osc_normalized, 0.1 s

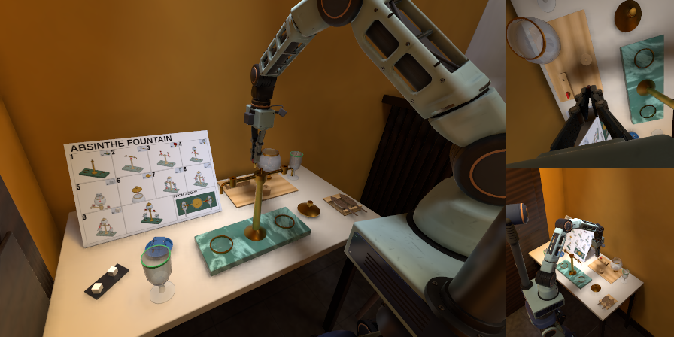R 568 207 186, 1 2 -100, -98 -22 -2, 7. Base. Camera -164 459 535, 84 -28 -46, -29 -96 6

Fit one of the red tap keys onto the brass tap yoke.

[-0.113, -0.015, 0.090, 0.000, 0.000, 0.000, 1.00, 0.000, 0.000, 0.000]
